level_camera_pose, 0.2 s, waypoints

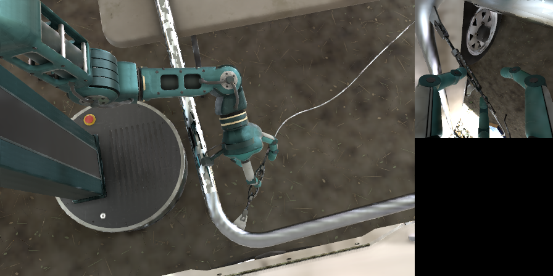R 123 864 135, 38 83 -40, 4 42 91, 73, tips 0 -45 152, 38 22 153, -39 22 152. Camera 1618, 0 97 23, 100 0 0
R531716284538583460504542591073t500500500i500500500m500500500

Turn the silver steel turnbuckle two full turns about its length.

R529713285529583452521543588072t500501500m501499500
